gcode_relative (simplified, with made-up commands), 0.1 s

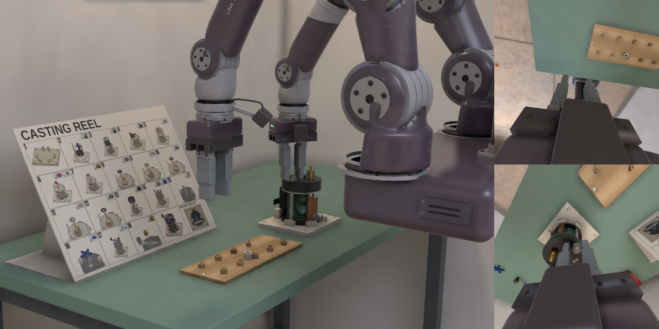R 465 -211 978, -1 0 -100, 57 82 -1, 23. L 369 190 1033, 0 0 -100, -1 -100 0, 32. Base. Camera -401 1183 1348, 57 -80 -21, -81 -58 1

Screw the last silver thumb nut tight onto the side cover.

T1 G91 G1 X0.2 Y-0.2 Z0.5 A0.0 B0.0 C0.3 S22.6
